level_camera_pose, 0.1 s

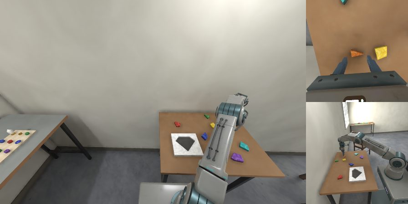R 603 640 572, 0 100 0, -100 0 -9, 61. Base. Camera 1519, 0 61 79, 100 0 0
R651660393500600500400500491061 B500500500

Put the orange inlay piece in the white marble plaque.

R651663393
